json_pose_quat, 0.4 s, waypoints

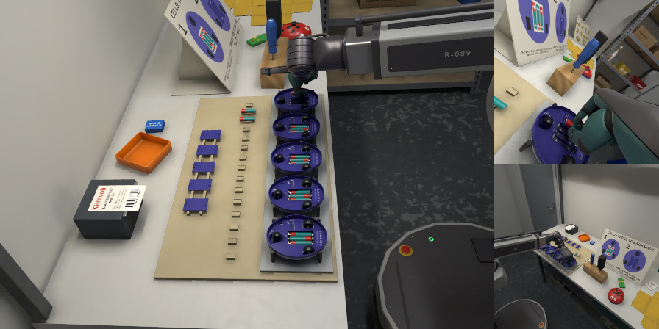R 562 -225 68, 0 -10 -99, -2 -99 10, 0, tips 15 39 121, 16 61 122, 6 33 74, -8 29 67, -17 31 60. Base. Camera 546 790 778, 13 -71 -69, -99 -8 -10
{"arm": {"position": [0.562, -0.225, 0.068], "rotation": [0.051, 0.999, -0.009, 0.000], "gripper": 0.000, "thumb": [0.015, 0.039, 0.121], "index": [0.016, 0.061, 0.122], "middle": [0.006, 0.033, 0.074], "ring": [-0.008, 0.029, 0.067], "little": [-0.017, 0.031, 0.060]}, "base": [0.000, 0.000, 0.000]}

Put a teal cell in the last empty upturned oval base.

{"arm": {"position": [0.563, -0.225, 0.054], "rotation": [0.070, 0.997, -0.013, -0.001], "thumb": [0.015, 0.043, 0.120], "index": [0.016, 0.057, 0.121], "middle": [0.006, 0.033, 0.075], "ring": [-0.008, 0.029, 0.065], "little": [-0.016, 0.031, 0.061]}}
